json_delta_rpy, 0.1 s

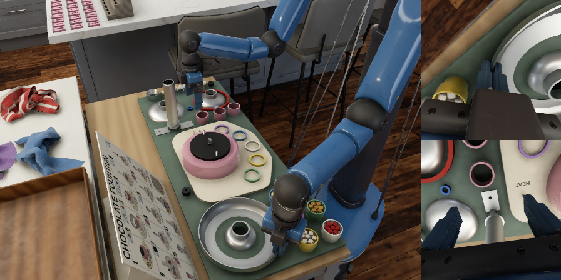R 541 -220 133, 0 0 -100, 0 100 0, 94. L 525 401 44, 1 -1 -100, 64 -77 2, 5. Base. Camera 845 814 835, -25 -72 -64, -93 36 -3

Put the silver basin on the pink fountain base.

{"left": {"grip": 0.00}}
